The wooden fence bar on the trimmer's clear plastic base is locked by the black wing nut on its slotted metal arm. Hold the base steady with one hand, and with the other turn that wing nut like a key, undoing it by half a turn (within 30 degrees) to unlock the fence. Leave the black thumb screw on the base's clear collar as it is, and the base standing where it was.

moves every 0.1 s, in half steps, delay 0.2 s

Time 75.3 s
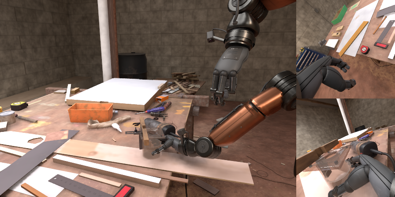C517 R505607434406534499499500600081t512490603i518588605m504589605r489590602e604544403 L543538367508599511560486579030t513482604i520439605m506439605r491466555e612465334

R577444497
R574436494500502500500
R562430491
R550428489
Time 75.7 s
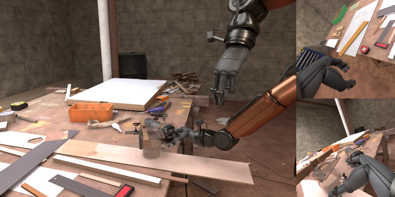C517 R520597433406534499499500600081t512490603i518588605m504589605r489590602e610530389 L543538367508599511560486579030t513482604i520439605m506439605r491466555e612465334

R536436489e532440474
R523446491e527454482
R511468495
hold
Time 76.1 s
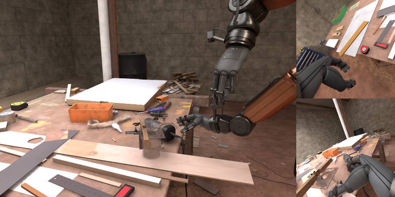C517 R530583430406534500500500600081t512490603i518588605m504589605r489590602e617514381 L543538367508599511560486579030t513482604i520439605m506439605r491466555e612465334

hold
hold
hold
hold
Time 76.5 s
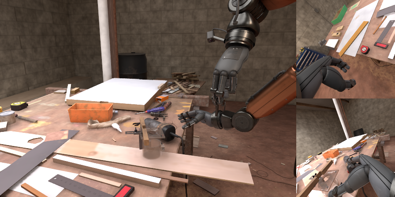C517 R531580430406534500500500600081t512490603i518588605m504589605r489590602e619511380 L543538367508599511560486579030t513482604i520439605m506439605r491466555e612465334

hold
hold
hold
hold
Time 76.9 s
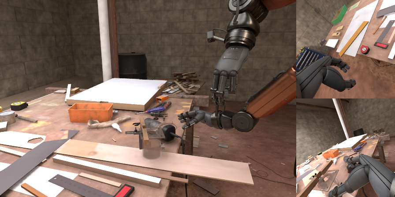C517 R531580430406534500500500600081t512490603i518588605m504589605r489590602e619511380 L543538367508599511560486579030t513482604i520439605m506439605r491466555e612465334

hold
hold
hold
hold
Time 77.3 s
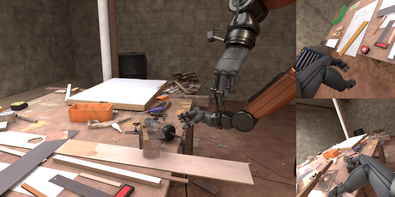C517 R531580430406534500500500600081t512490603i518588605m504589605r489590602e619511380 L543538367508599511560486579030t513482604i520439605m506439605r491466555e612465334

done
